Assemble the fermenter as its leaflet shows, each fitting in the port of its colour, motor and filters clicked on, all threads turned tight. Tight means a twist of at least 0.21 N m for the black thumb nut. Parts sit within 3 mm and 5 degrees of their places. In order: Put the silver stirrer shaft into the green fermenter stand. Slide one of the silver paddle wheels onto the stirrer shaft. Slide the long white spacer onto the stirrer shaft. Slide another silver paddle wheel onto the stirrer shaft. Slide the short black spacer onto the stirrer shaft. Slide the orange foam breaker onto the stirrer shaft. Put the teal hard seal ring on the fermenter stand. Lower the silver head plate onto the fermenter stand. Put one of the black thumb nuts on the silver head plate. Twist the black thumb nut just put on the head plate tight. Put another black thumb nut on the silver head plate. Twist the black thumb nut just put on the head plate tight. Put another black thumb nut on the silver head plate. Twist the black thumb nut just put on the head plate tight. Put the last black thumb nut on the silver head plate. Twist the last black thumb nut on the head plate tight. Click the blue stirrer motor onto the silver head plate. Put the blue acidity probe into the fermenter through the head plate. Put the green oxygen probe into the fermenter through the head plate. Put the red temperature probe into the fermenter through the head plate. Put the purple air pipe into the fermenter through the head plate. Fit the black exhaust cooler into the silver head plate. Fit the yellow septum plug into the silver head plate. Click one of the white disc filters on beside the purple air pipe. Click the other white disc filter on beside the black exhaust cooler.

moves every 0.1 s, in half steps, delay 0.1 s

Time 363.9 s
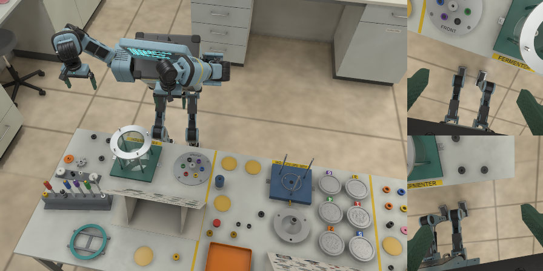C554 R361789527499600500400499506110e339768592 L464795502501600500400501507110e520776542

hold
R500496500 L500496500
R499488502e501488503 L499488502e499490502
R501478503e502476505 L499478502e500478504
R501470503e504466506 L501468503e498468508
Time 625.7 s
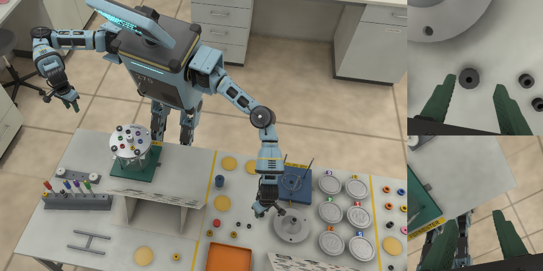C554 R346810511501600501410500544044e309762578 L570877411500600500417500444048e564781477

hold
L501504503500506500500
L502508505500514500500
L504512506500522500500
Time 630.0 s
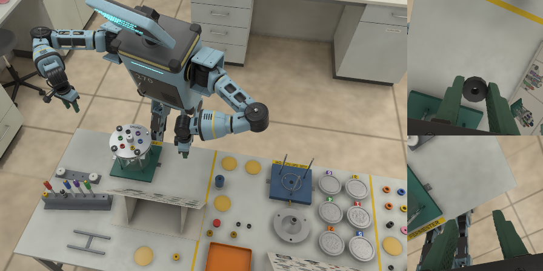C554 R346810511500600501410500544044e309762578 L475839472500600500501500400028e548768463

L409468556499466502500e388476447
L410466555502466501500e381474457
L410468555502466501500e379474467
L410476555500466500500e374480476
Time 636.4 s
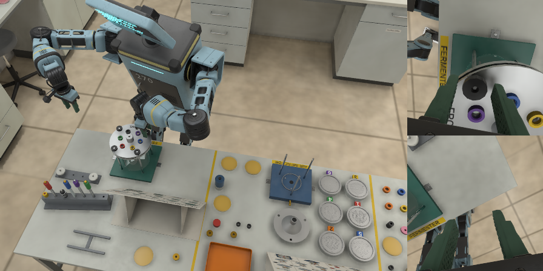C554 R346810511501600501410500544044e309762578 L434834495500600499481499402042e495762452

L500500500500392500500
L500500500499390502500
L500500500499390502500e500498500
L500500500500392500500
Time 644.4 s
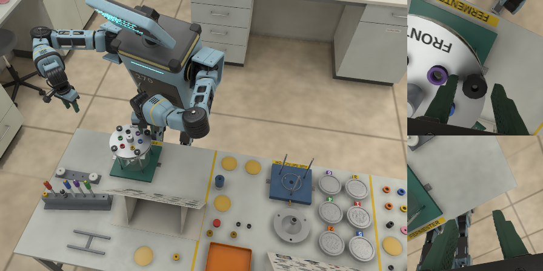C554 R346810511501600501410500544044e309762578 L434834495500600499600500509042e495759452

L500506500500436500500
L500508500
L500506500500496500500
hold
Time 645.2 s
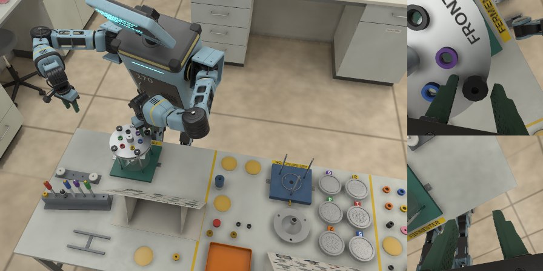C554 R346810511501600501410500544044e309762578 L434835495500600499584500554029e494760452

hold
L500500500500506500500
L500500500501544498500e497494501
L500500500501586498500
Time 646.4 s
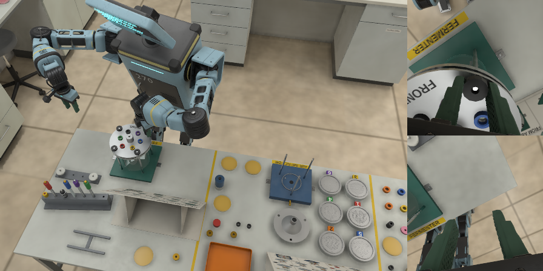C554 R346810511501600501410500544044e309762578 L433836495500600500536500407028e495760452

L503500499499608497500
L503500499499610497500
L503500499499608497500e498498499
L503498499499608497500
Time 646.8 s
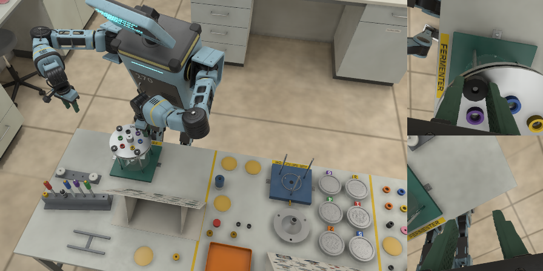C554 R346810511501600501410500544044e309762578 L433836495500600500456500410028e495760452

L503498499499610497500
L503498499499610497500e500496500
L503498499499608497500
L501498498499608497500
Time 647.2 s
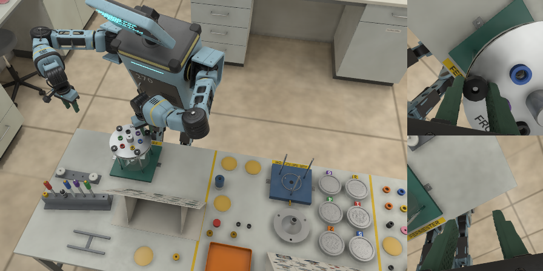C554 R346810511501600501410500544044e309762578 L434836495500600499404500470028e494760452

L501498498501610498500e500496500
L501498498501610498500
L501498498499608497500
L501498498499608497500e497496501
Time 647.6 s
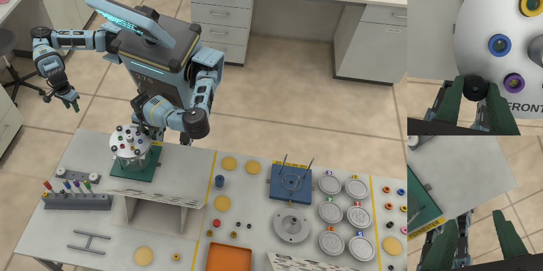C554 R346810511501600501410500544044e309762578 L434836495500600500413500550028e495761452

L501498498499610497500
L501498498499610497500
L501498498499608497500e495494502
L501498498499608497500
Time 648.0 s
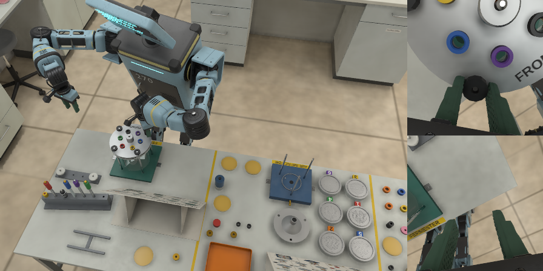C554 R346810511501600501410500544044e309762578 L434836495500600500478500598028e495760452

L500498500499608497500
L500498500498602499500e497496501
L500498500498564499500
hold
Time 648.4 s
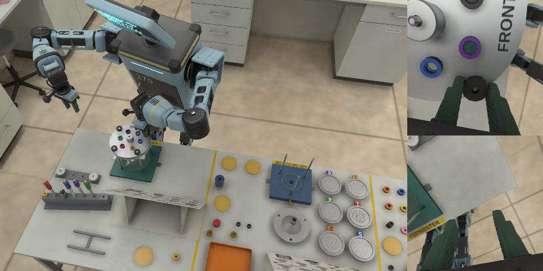C554 R346810511500600501410500544044e309762578 L434836495500600500542500591028e495760452

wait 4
L500496500
hold
hold
L500490500500502500514
L500486500500494500500
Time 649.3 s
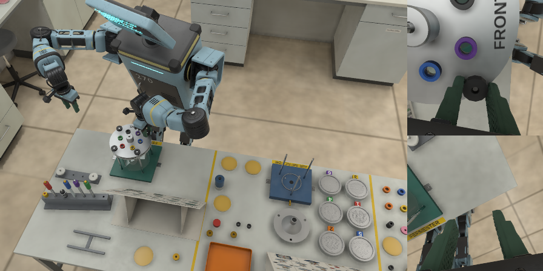C554 R346810511501600501410500544044e309762578 L434836495501600500546500589030e495760452

L500486500500454500500
L500496500500414500500
L500500500499396502500e496494503
L500500500499392502500
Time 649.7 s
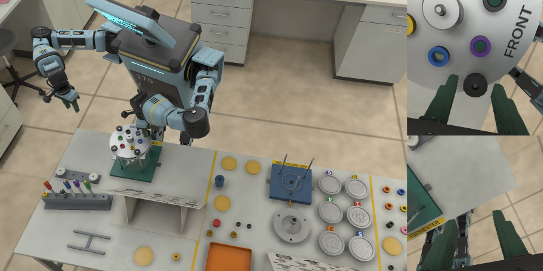C554 R346810511501600501410500544044e309762578 L434834495500600499494501600042e495759452

L500500500500390500500
L502502501500390500500e497498501
L500500500499392502500
L500500500499392502500
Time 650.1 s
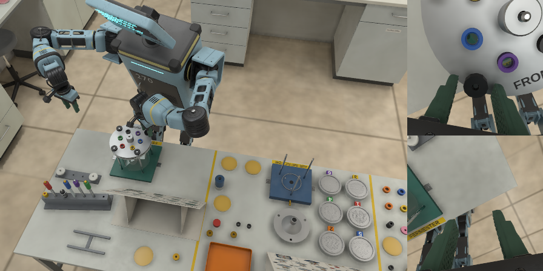C554 R346810511501600501410500544044e309762578 L434834495500600499423501563042e495758453

L500500500500390500500e500496500
L500500500500390500500
L499500502499390502500
L499500502499392502500e500496500
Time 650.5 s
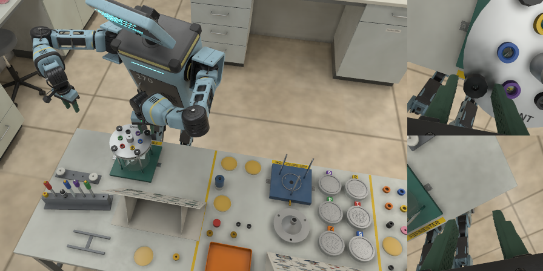C554 R346810511501600501410500544044e309762578 L434834495501600499401501486042e494758453

L500500500499390502500
L500500500499390502500
L500500500499392502500e502494501
L500500500499392502500
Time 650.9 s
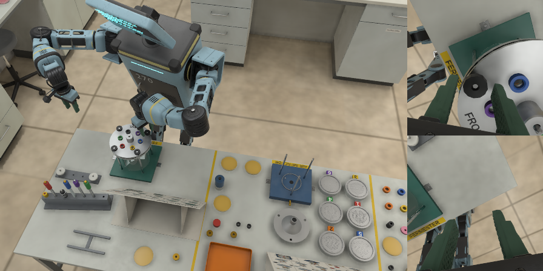C554 R346810511501600501410500544044e309762578 L434834495501600499444500417042e494757453

L500500500499392502500
L500500500500390500500e501496498
L500498500500392500500
L500500500499392502500
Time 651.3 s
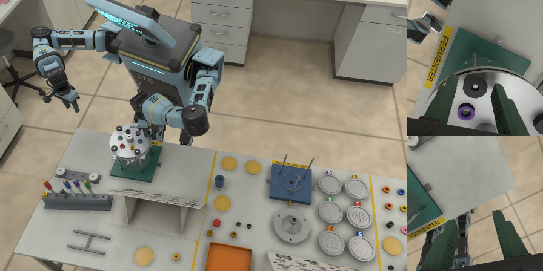C554 R346810511501600501410500544044e309762578 L434834495501600500522499402042e494756453

L500500500499392502500e502492501
L500500500499390502500
L500500500499392502500
L500500500499392502500
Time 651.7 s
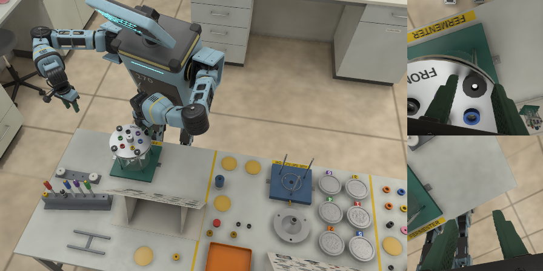C554 R346810511501600501410500544044e309762578 L434834495500600499581499441042e494755453

L500500500500392500500e500492500
L500500500500390500500
L500500500499390502500
L500502500499398502500e499496502
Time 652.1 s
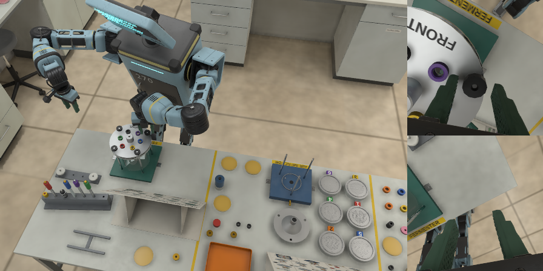C554 R346810511501600501410500544044e309762578 L434834495501600499598500519042e494755453

L500506500500436500500
L500510500500478500500
L500508500
hold
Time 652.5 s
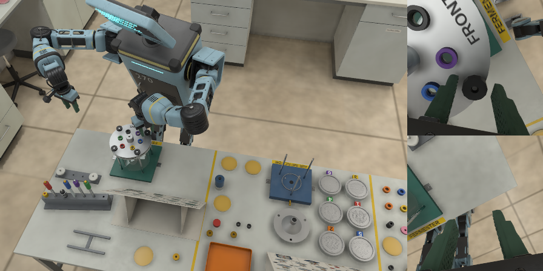C554 R346810511501600501410500544044e309762578 L434835495500600499584500555042e493755453

L500500500500500500477
L500500500
hold
hold
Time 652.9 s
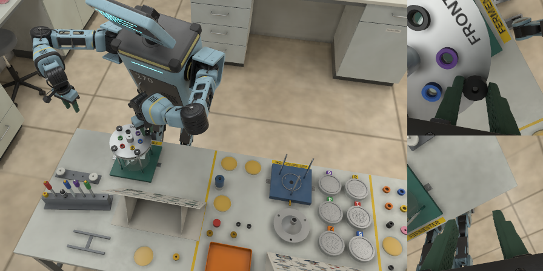C554 R346810511501600501410500544044e309762578 L434835495500600499584500555028e493755453

L500500500500508500500
L500500500500546500500
L500500500501588498500
L500500500501606498500e500498500
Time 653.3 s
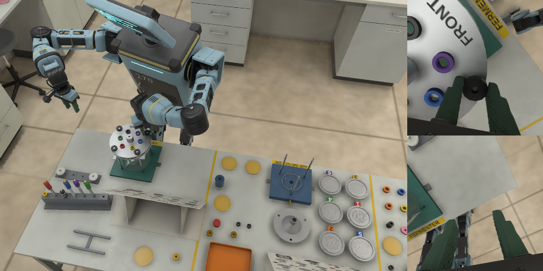C554 R346810511501600501410500544044e309762578 L434835495500600499594500533028e494755453

L500500500501608498500
L500500500499608497500
L500500500499610497500
L500498500499610497500e497498501
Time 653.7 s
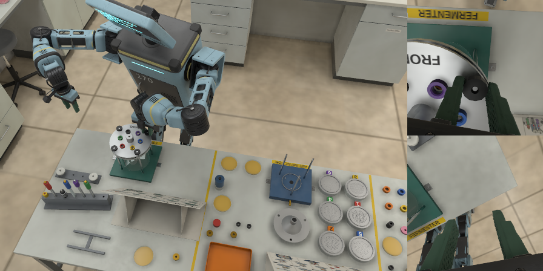C554 R346810511501600501410500544044e309762578 L434835495500600499584500445028e494757453

L500498500499610497500
L500498500499610497500
L500498500499608497500e496498500
L500498500499608497500
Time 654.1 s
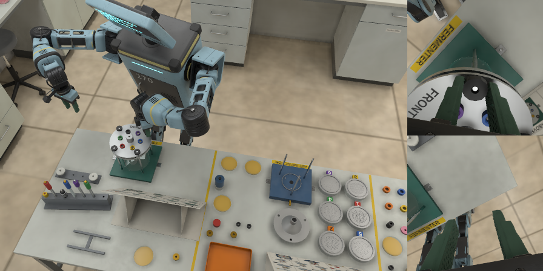C554 R346810511501600501410500544044e309762578 L434835495500600500516500401028e494757453

L500498500499610497500e497498501
L500498500499610497500
L500498500501608498500e500498500
L500498500501608498500
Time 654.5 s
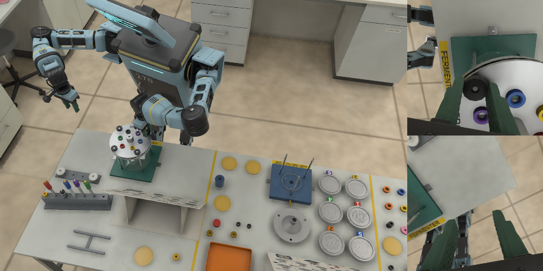C554 R346810511501600501410500544044e309762578 L434835495500600499439500421028e494757453

L500498500501610498500
L500498500501610498500e500498500
L500498500501608498500
L500498500501608498500
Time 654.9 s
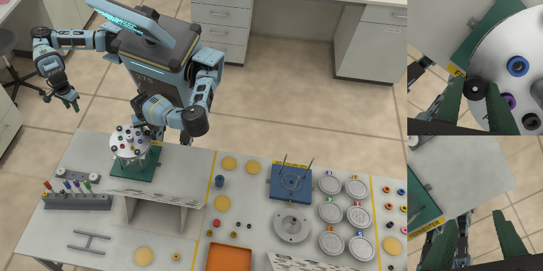C554 R346810511501600501410500544044e309762578 L434835495500600499400500491028e494758453

L500498500499610497500e497498501
L500498500499610497500
L500498500500608496500
L500498500500610496500e496498500
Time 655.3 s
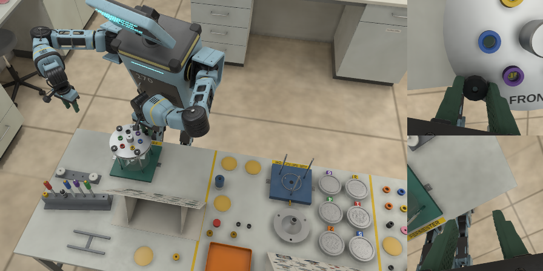C554 R346810511501600501410500544044e309762578 L434835495500600500425500567028e494759453

L500498500499610497500
L500498500499610497500
L500498500499610497500e497496501
L500498500498610499500
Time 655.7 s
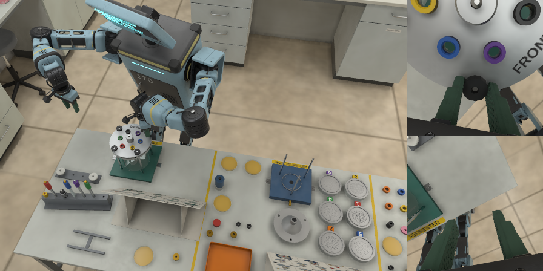C554 R346810511501600501410500544044e309762578 L434835495500600500499500600028e494759453

L500498500498602499500
L500498500498564499500
hold
hold
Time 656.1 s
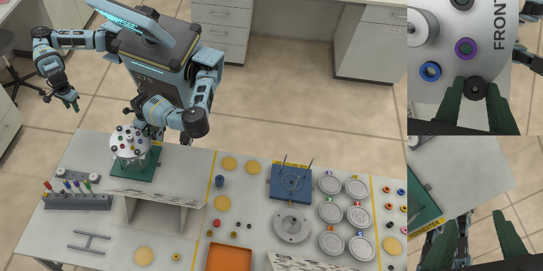C554 R346810511501600501410500544044e309762578 L434835495500600499546500589028e494759453

L500498500500500500500
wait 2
L500492500500500500514
L500486500500492500500e498484504
L502488501500454500500e498484504
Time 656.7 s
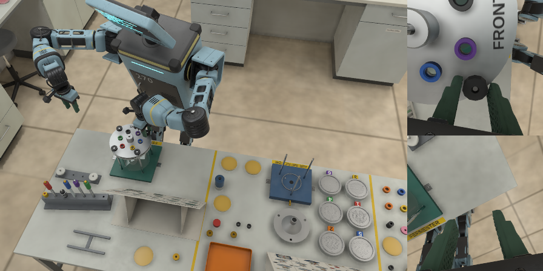C554 R346810511501600501410500544044e309762578 L433834495500600499544501590042e494758453

L502498501500414500500e497494501
L500500500500396500500
L500500500500392500500
L500500500499390502500e499496502
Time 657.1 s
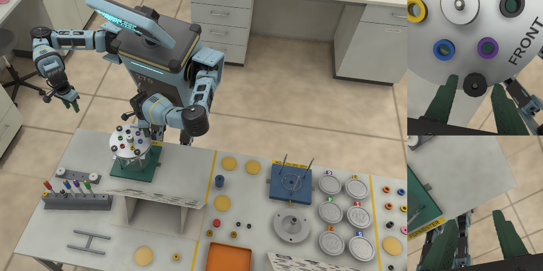C554 R346810511501600501410500544044e309762578 L434834495501600499484501599042e494757453

L500500500499390502500
L500500500499390502500
L500500500500390500500e500498500
L500500500500392500500
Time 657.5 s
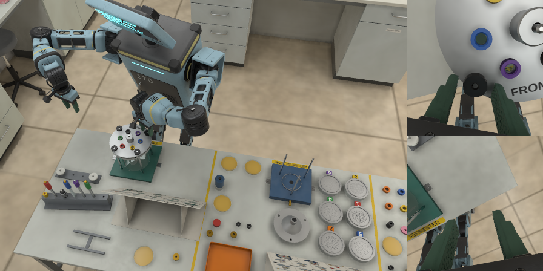C554 R346810511501600501410500544044e309762578 L434834495501600499417501555042e494757453

L500500500499392502500e499492502
L500500500499390502500
L500498500499392502500
L500500500499392502500e499494502
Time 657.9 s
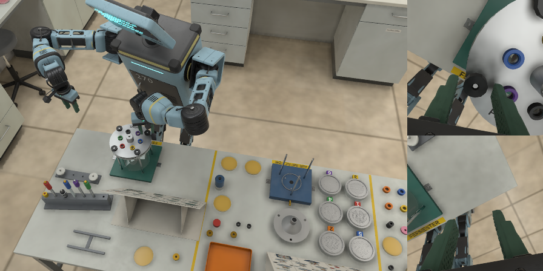C554 R346810511501600501410500544044e309762578 L434834495501600499406500467042e494756453

L500500500499390502500
L500500500499390502500
L500500500499392502500e499494502
L500500500499392502500
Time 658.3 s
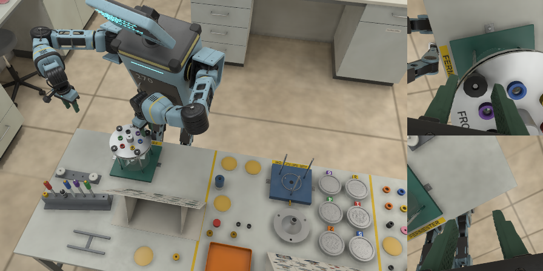C554 R346810511501600501410500544044e309762578 L434834495501600499451500413042e494755453

L500500500499392502500e499492502
L500502500502390501500
L500500500499390502500
L500500500499390502500e499490502
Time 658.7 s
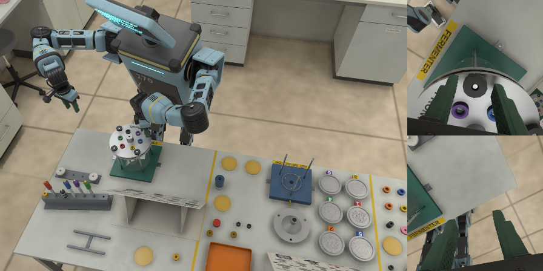C554 R346810511501600501410500544044e309762578 L434834495500600499540499408042e494754454

L500498500499390502500
L500498500500392500500
L500500500500392500500e497494501
L500500500499390502500
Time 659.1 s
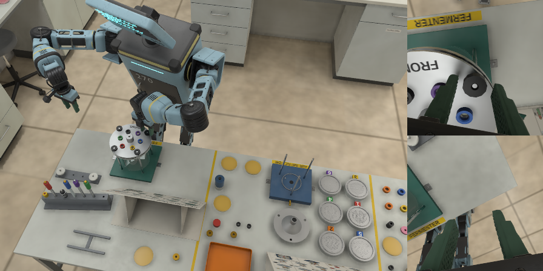C554 R346810511501600501410500544044e309762578 L434834495501600499591499458042e493752454

L500500500499392502500
L500500500499392502500e498492504
L500504500500398500500
L500506500500436500500
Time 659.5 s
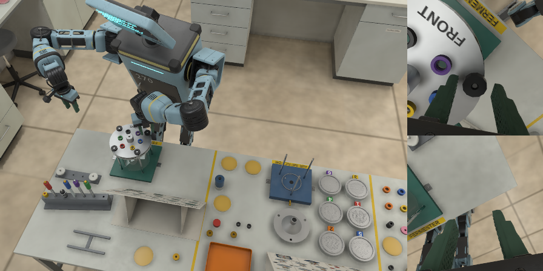C554 R346810511500600500410500544044e309762578 L434834495500600499589500545042e493750455

L500510500
L500506500
hold
L500500500500500500500
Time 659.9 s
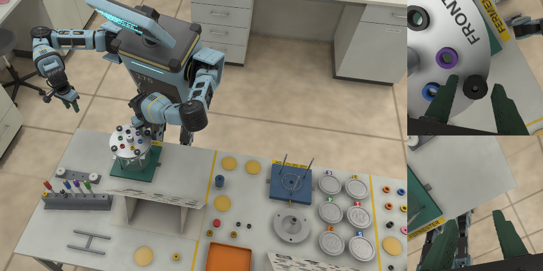C554 R346810511501600501410500544044e309762578 L434835495501600499584500554042e492752454

L500500500500500500477
hold
hold
hold
L500500500500508500500
